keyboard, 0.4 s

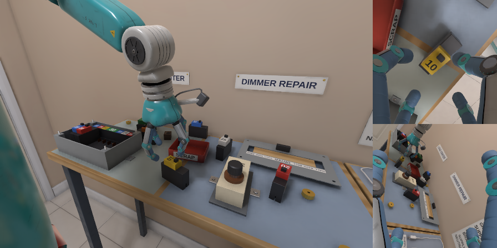R 400 -16 -51, -64 7 76, 76 -4 64, 126, tips 0 -73 123, 72 0 123, 0 72 123, -72 0 123. L -41 193 339, 11 98 14, 77 1 -64, 57, tips 0 35 123, 41 0 123, 0 -35 123, -42 0 123. Base. Head 48 22. Camera 1150, 0 37 93, 100 0 0

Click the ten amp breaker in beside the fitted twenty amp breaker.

L> d1 f5 w1 x2 index -1 0 0 ring 2 0 0
